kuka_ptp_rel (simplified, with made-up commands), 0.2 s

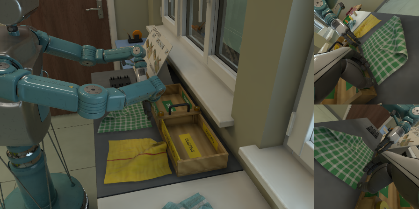R joints 88 24 -87 59 114 -62 -65, 600 -93 58, 0 0 -100, 0 100 0, 34, tips 15 22 124, 21 72 125, 4 72 125. L joints 69 16 -41 58 76 -84 -64, 606 109 58, 0 0 -100, -2 100 0, 35, tips 15 -22 124, 21 -72 125, 4 -71 125. Torso joints 211. Base. Camera 425 -1123 735, 18 84 -51, 98 -22 -2

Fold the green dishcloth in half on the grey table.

R: PTP_REL {A1 -2.48, A2 -1.32, A3 0.52, A4 -2.64, A5 -0.67, A6 0.93, A7 -2.28}
R: GRIP(34.6)
L: PTP_REL {A1 -1.39, A2 -0.82, A3 -0.25, A4 -2.52, A5 -0.56, A6 2.06, A7 -2.57}
L: GRIP(34.7)
